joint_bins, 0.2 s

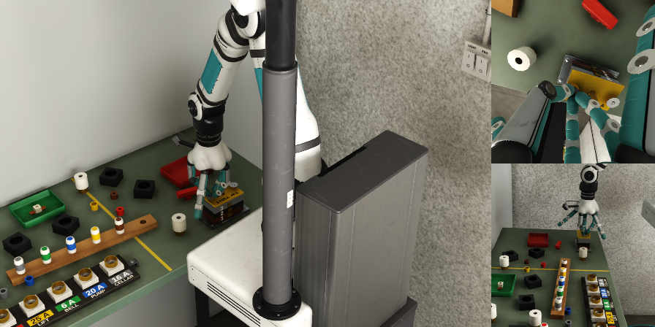R joints 13 15 134 0 31 117, 420 -85 94, 0 0 -100, -65 -76 0, 7, tips 0 -11 146, 112 -36 130, 7 9 146, -8 9 147, -112 -36 130. Torso joints 724. Base. Camera -748 928 1250, 59 -57 -57, -70 -71 -1

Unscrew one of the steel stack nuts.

128 128 129 128 127 48 8 128 128 128 128 128 128 128 128 128 128 128 128 128 128 128 128 128 128 128
